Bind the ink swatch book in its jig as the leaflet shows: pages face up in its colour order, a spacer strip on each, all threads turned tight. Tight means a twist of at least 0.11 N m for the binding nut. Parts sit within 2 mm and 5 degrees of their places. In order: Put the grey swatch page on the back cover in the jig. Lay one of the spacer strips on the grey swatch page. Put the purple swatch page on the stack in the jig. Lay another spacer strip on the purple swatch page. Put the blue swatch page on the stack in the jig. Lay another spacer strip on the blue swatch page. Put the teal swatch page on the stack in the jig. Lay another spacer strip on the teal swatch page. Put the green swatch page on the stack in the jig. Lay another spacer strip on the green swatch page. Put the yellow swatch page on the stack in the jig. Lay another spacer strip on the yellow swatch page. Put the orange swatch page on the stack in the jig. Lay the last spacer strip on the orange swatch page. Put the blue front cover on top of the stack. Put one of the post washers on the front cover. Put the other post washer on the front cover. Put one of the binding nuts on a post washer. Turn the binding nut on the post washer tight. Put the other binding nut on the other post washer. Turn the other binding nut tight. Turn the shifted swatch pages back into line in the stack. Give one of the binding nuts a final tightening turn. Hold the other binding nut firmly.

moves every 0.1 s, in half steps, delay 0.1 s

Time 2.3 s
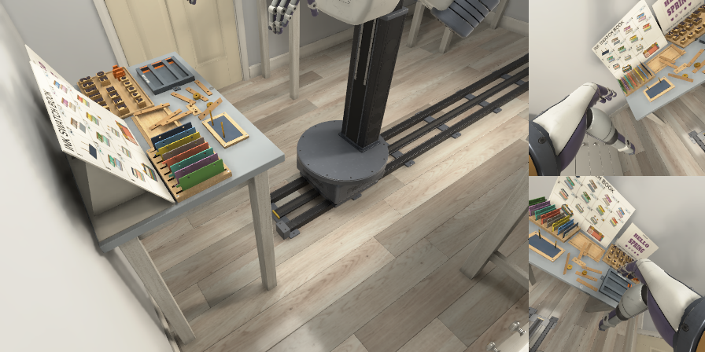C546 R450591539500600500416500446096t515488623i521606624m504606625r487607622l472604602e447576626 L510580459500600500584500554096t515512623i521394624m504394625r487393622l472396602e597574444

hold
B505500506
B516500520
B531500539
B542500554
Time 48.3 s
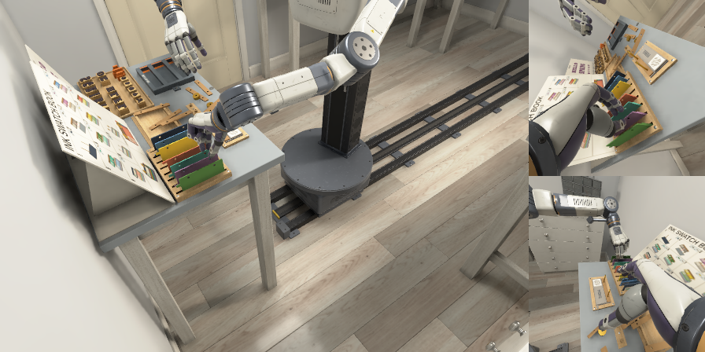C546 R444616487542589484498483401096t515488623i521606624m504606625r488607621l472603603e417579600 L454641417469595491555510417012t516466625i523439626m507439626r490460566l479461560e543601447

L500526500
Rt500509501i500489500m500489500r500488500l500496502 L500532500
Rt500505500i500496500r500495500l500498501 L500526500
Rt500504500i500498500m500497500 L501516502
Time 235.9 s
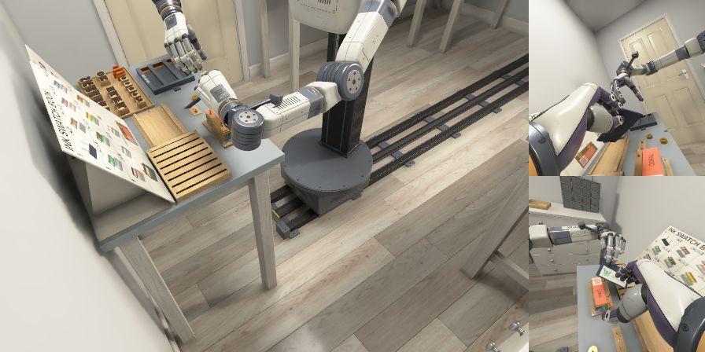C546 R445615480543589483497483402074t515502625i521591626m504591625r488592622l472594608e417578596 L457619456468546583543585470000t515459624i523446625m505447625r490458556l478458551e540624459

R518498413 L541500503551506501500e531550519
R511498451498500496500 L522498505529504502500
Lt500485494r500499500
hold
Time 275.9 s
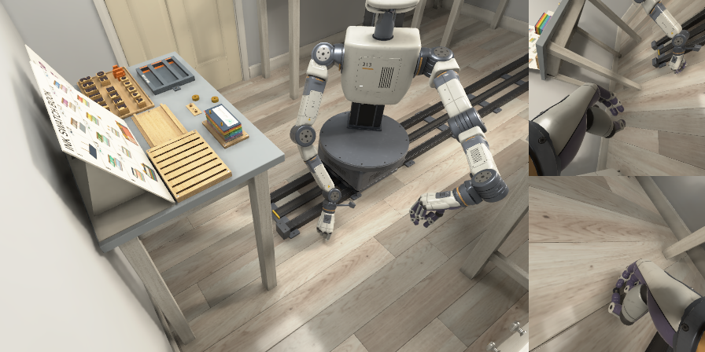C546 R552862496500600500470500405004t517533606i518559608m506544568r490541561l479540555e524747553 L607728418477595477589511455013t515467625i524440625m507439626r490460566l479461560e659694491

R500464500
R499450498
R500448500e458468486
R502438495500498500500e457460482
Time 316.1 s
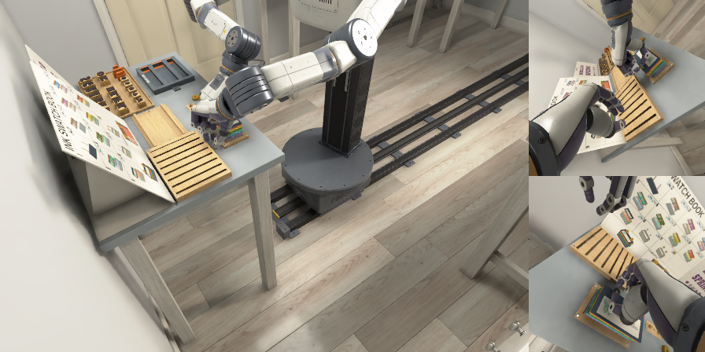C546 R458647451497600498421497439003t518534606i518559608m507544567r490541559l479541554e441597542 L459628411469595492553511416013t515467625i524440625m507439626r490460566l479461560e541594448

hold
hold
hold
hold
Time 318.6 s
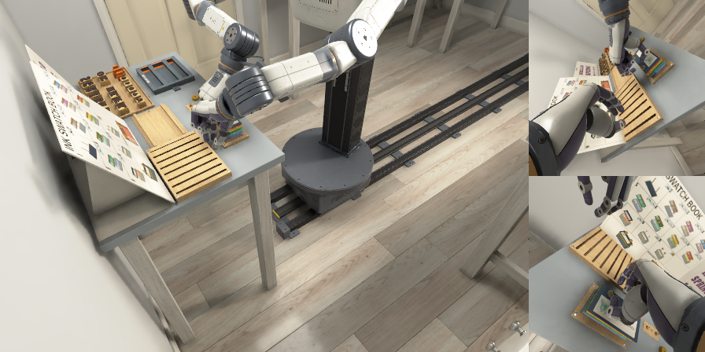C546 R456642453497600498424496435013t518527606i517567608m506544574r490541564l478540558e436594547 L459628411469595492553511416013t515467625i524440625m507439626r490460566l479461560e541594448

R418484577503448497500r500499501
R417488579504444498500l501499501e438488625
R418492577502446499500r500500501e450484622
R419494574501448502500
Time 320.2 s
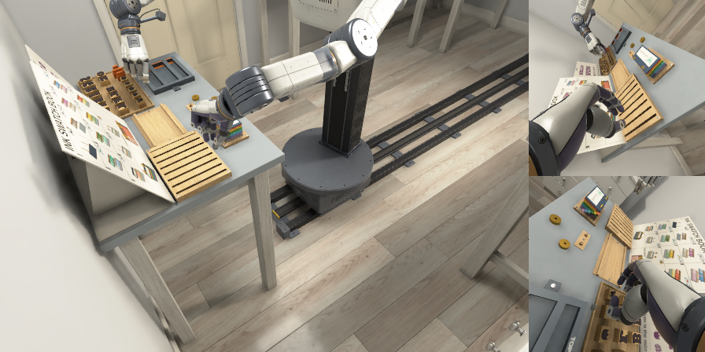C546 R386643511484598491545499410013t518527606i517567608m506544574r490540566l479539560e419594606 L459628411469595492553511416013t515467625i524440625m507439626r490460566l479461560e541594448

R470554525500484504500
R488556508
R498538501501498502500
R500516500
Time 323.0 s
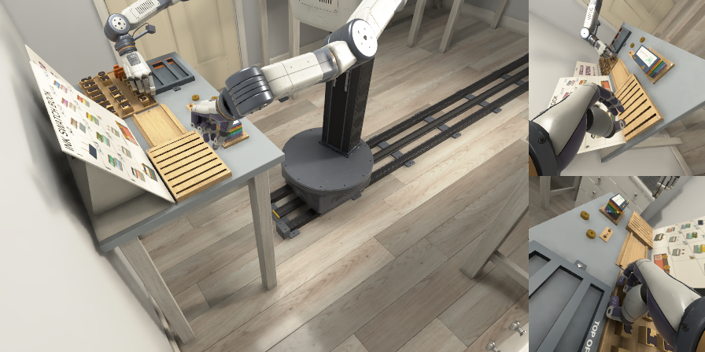C546 R389659514503600497553496416013t518527606i517567608m506543574r490540566l479539560e420600598 L459628411469595492553511416013t515467625i524440625m507439626r490460566l479461560e541594448

R504482498
R508466494
R519456489501500502500
R531456481503500503500
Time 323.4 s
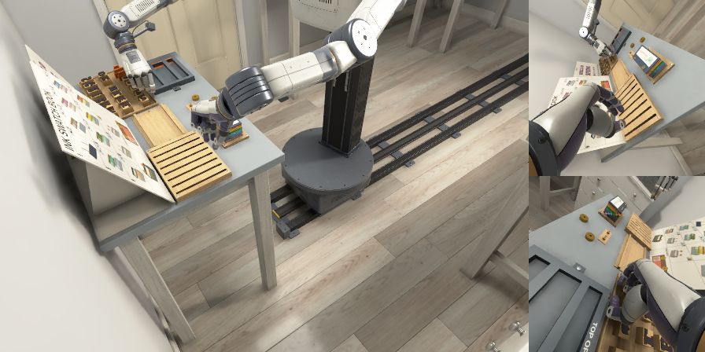C546 R390654514502600497553496416013t518527606i517567608m506543574r490540566l479539560e420598600 L459628411469595492553511416013t515467625i524440625m507439626r490460566l479461560e541594448

R542460477503500503500
R545466473505500502500
R529480482
R512492492
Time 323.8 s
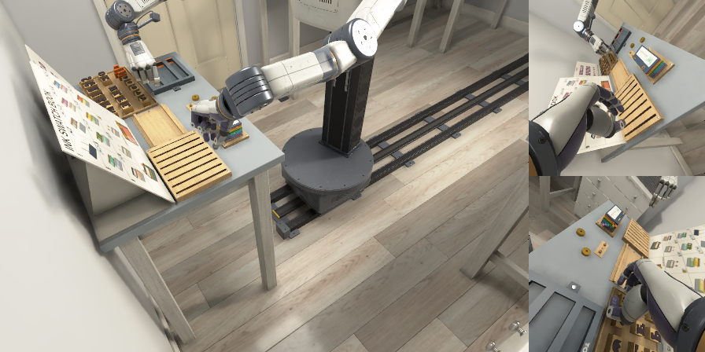C546 R398646509500600500554500416013t518527606i517567608m506543574r490540566l479539560e419595600 L459628411469595492553511416013t515467625i524440625m507439626r490460566l479461560e541594448

R501500502500500500500
hold
hold
Ri500501500
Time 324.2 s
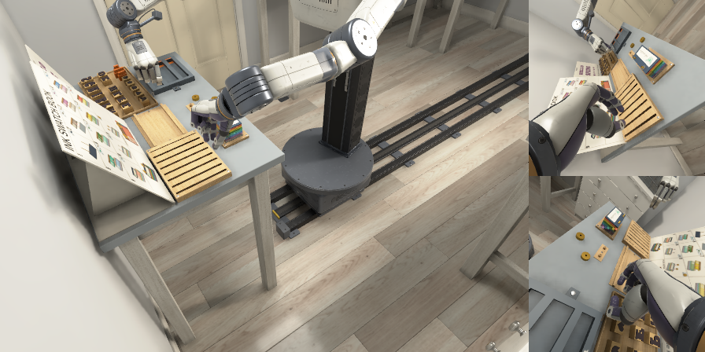C546 R399646509500600500553500415013t518527606i517567608m506543574r490540566l479539560e419595600 L459628411469595492553511416013t515467625i524440625m507439626r490460566l479461560e541594448

Rt513506503i500506503m500500505r500500501
Rt535523500i497534509m499511532r500500517l500499504
Rt546542489i503558501m498554551r496526548l496508529
Rt534554475i508560488m498597528r492578546l488541544
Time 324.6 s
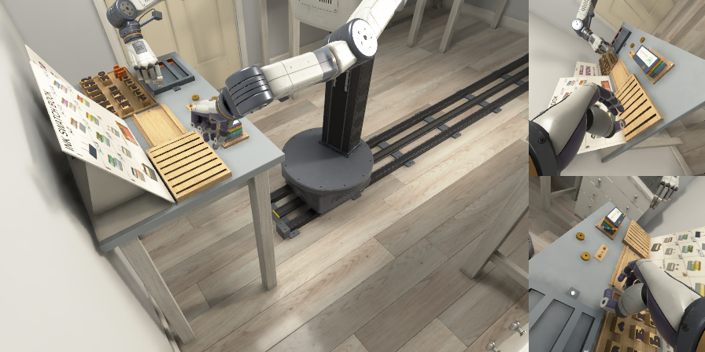C546 R399646509500600500553500415017t552548608i515602617m505557610r490542589l481539569e419595600 L459628411469595492553511416013t515467625i524440625m507439626r490460566l479461560e541594448

Rt507555467i508540481m500596493r493597514l477575524
Rt490538474i507515490r497575483l484570498
Rt489517489i504505496m501511492r501524488l494534489
Rt494501501i499492509m500492506r500503497l500510493
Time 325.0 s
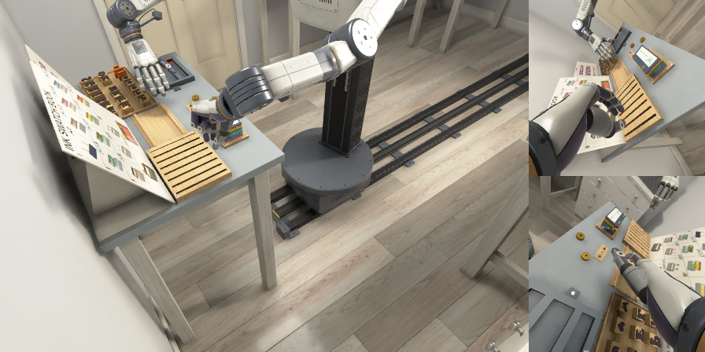C546 R399646509500600500554500416029t561601574i525640600m504651605r483638604l459612594e419595600 L459628411469595492553511416013t515467625i524440625m507439626r490460566l479461560e541594448

Rt497486510i492462525m499455520r501474514l501495504
Rt490472514i490430527m500413501r503432510l506465512
Rt479460509i495423514m502410463r506410476l515431494
Rt468456496i499449501m502445454r506433452l517435465
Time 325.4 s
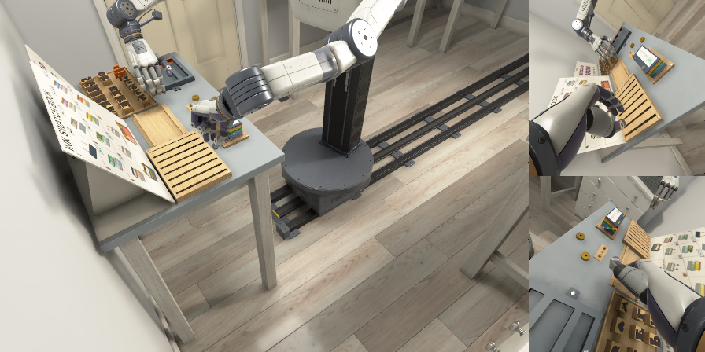C546 R399646509500600500554500416000t547576588i516574629m504560609r487566613l472576603e419595600 L459628411469595492553511416013t515467625i524440625m507439626r490460566l479461560e541594448

Rt475470493i501479497r503473455l505463460
Rt486485495i501491498
Rt494495498i501496499m500499494r500500492l503500494
R499504498t497498498i500496499l501500495
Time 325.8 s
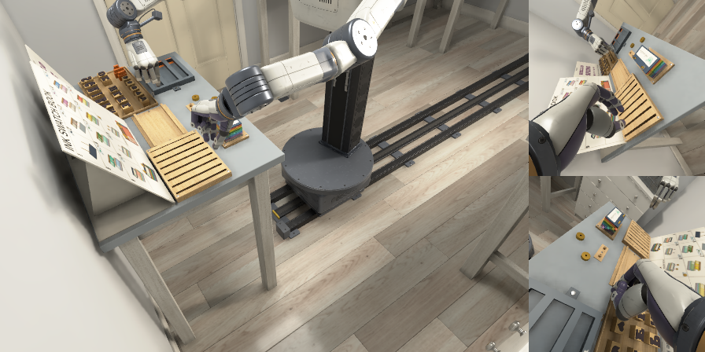C546 R399646509500600500554500416000t523546582i517551625m506544578r490540568l477538564e419595600 L459628411469595492553511416013t515467625i524440625m507439626r490460566l479461560e541594448

R492520493
R488538488t499499499
R488544488e502510479
R492540493i500499500
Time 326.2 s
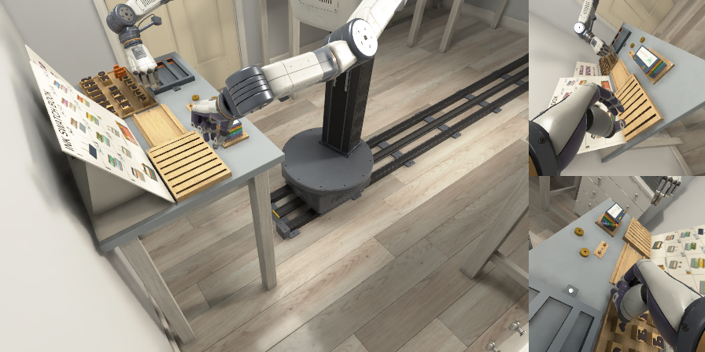C546 R397651508500600500554500416000t521545580i517549625m506543575r490540566l478538560e419597598 L459628411469595492553511416013t515467625i524440625m507439626r490460566l479461560e541594448

R497530497
R500528500
R497520499
R494512496
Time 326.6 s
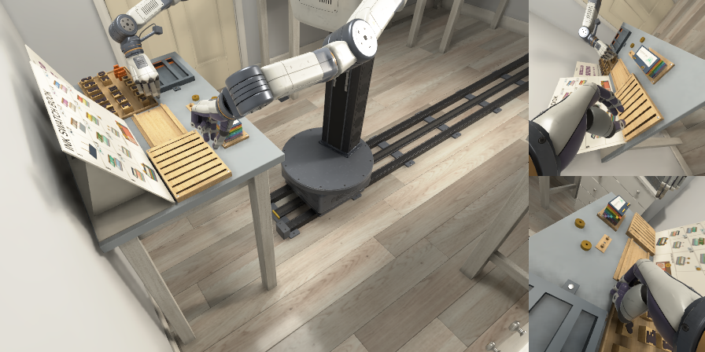C546 R396658507500600500554500416000t521544580i517547624m506543575r490540566l478538560e420600595 L459628411469595492553511416013t515467625i524440625m507439626r490460566l479461560e541594448

R490506493
R490502493
R490500493
R489500494
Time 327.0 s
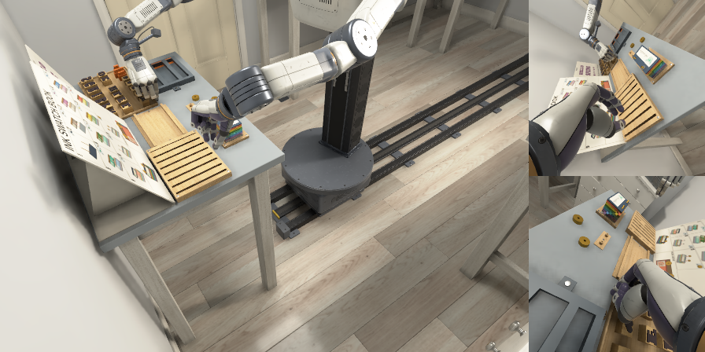C546 R395659506500600500554500416000t521544580i517547624m506543575r490540566l478538560e420600593 L459628411469595492553511416013t515467625i524440625m507439626r490460566l479461560e541594448

R488500492
R489500494i500502501
R491500495
R496498500
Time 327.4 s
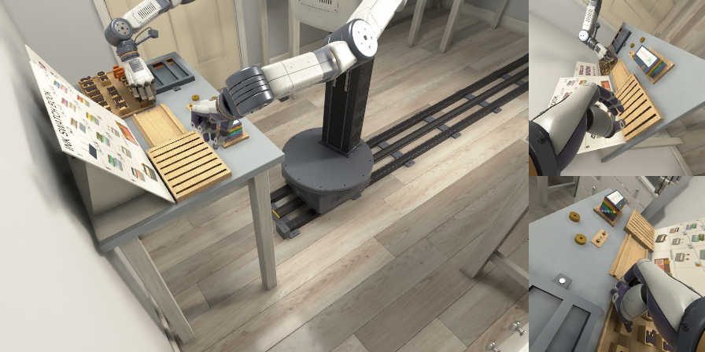C546 R393659505500600500554500416000t521544580i518548625m506543575r490540566l478538560e420600590 L459628411469595492553511416013t515467625i524440625m507439626r490460566l479461560e541594448

R498490505
R500482513
R496470520i499500500
R493464523i500499500
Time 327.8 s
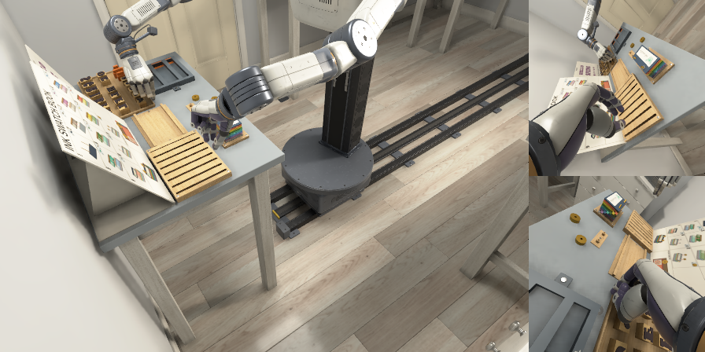C546 R393655507500600500554500416000t521544580i517549625m506543575r490540566l478538560e420599593 L459628411469595492553511416013t515467625i524440625m507439626r490460566l479461560e541594448

R489460525
R491466524
R494478516
hold
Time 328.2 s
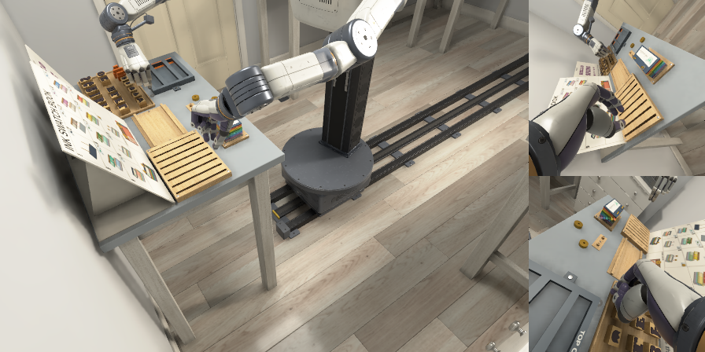C546 R391648511500600500553500415000t521544580i517548625m506543575r490540566l478538560e419596597 L459628411469595492553511416013t515467625i524440625m507439626r490460566l479461560e541594448

hold
hold
R495510509503522497500
R490520518506544495500e500496539
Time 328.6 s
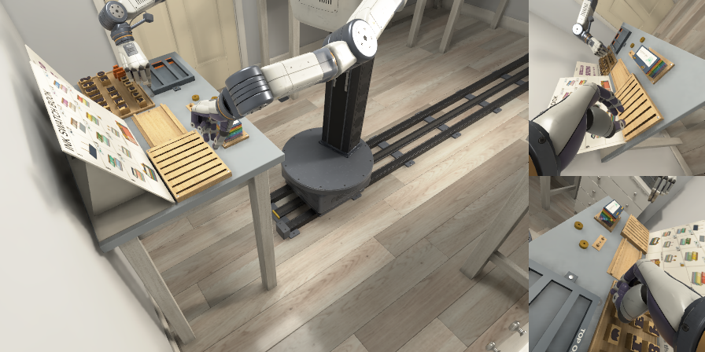C546 R390649511501600501549500413000t521544580i517548625m506543575r490540566l478538560e419596598 L459628411469595492553511416013t515467625i524440625m507439626r490460566l479461560e541594448

R490528522507550492500e502496543
R492528517506542493500
R495528509503526497500
R498526501
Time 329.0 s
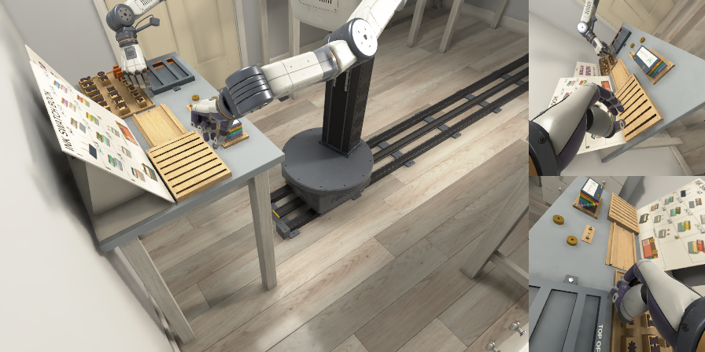C546 R389654515506600504522503403000t521544580i517548625m506543575r490540566l478538560e420596605 L459628411469595492553511416013t515467625i524440625m507439626r490460566l479461560e541594448

R500522500
R500518500
R500514500
R500512500
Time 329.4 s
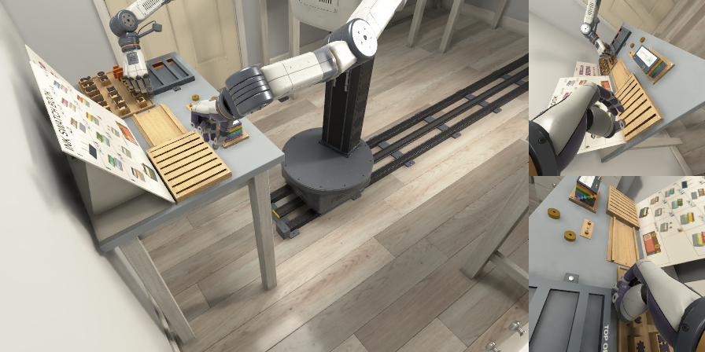C546 R389658515506600504522503402000t521544580i517548625m506543575r490540566l478538560e420598604 L459628411469595492553511416013t515467625i524440625m507439626r490460566l479461560e541594448

hold
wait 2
R501504497
R504502494
R507502490
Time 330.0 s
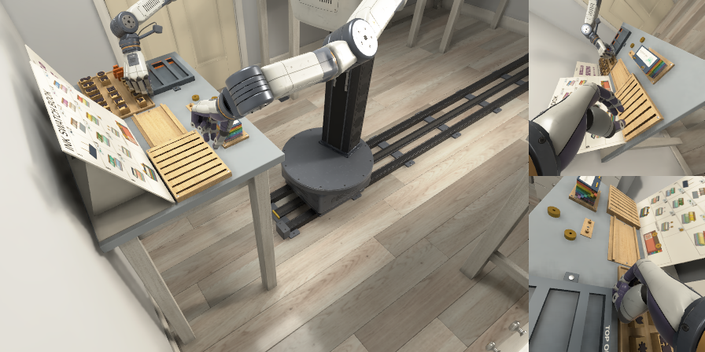C546 R389659515506600504522502402000t521544580i518547624m506543575r490540566l478538560e420598604 L459628411469595492553511416013t515467625i524440625m507439626r490460566l479461560e541594448

R509502487
R509504487
R512504488i499502501
R513502490
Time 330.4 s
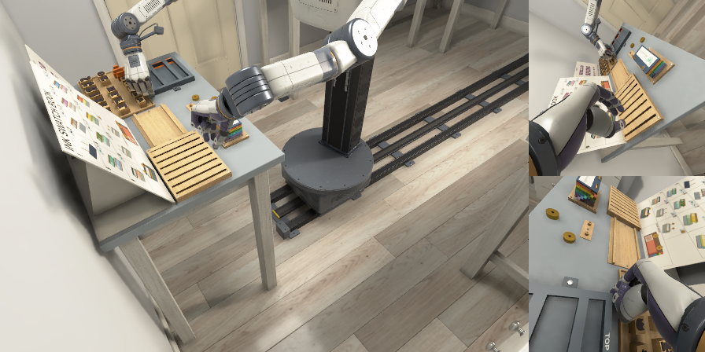C546 R391659512506600504522503402000t521544580i518547624m506543575r490540566l478538560e420599603 L459628411469595492553511416013t515467625i524440625m507439626r490460566l479461560e541594448

R518504492
R522504495
R524504496i499503501
R524506494
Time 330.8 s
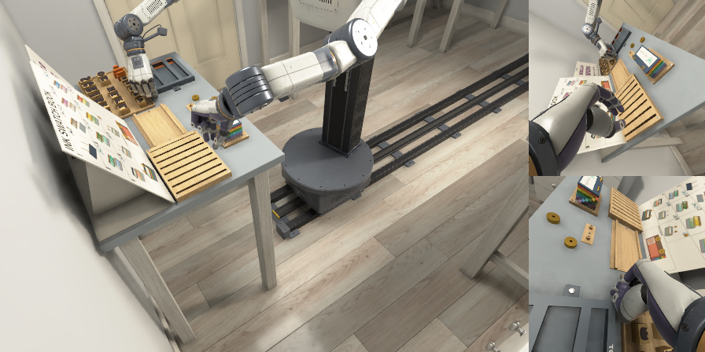C546 R395659511505600504522503402000t521544580i517546624m506543575r490540566l478538560e420599604 L459628411469595492553511416013t515467625i524440625m507439626r490460566l479461560e541594448

R524506494
R524506496i499504501
R524506496
R526508495i499504501
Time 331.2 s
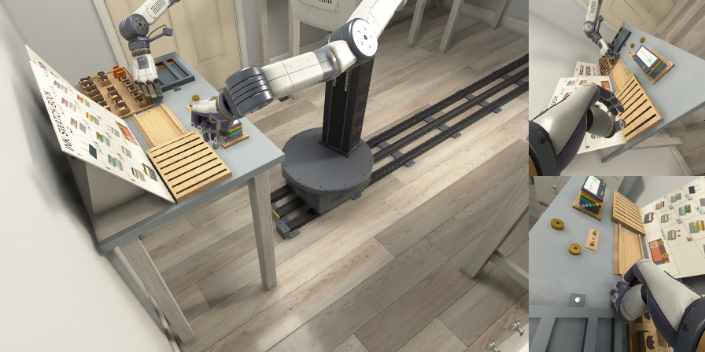C546 R399659510505600504522502402000t521544580i517546624m506543575r490540566l478538560e420599605 L459628411469595492553511416013t515467625i524440625m507439626r490460566l479461560e541594448

R525506493
R524506496
R524508496i499505502
R524508496i499506502
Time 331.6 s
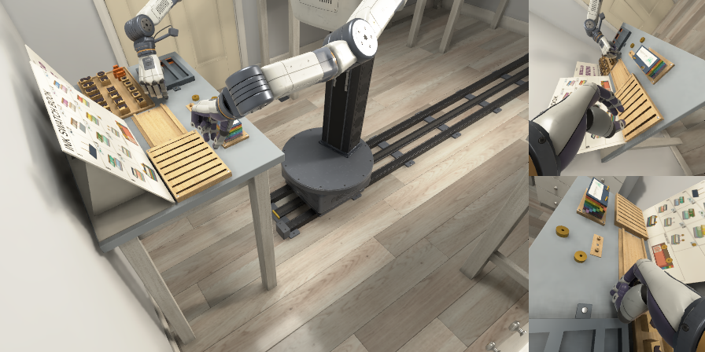C546 R404659508505600504522502402000t521544580i518546624m506543575r490540566l478538560e420599605 L459628411469595492553511416013t515467625i524440625m507439626r490460566l479461560e541594448

R526508495
R526508495i498507502
R525508493i498507502
R520510495i498507502
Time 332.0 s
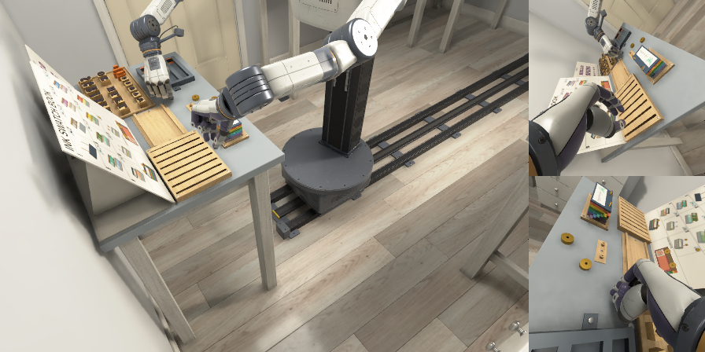C546 R409659507505600504522502402000t521544580i517547624m506543575r490540566l478538560e420599606 L459628411469595492553511416013t515467625i524440625m507439626r490460566l479461560e541594448

hold
Ri499507502
hold
hold
R502492499502506499500
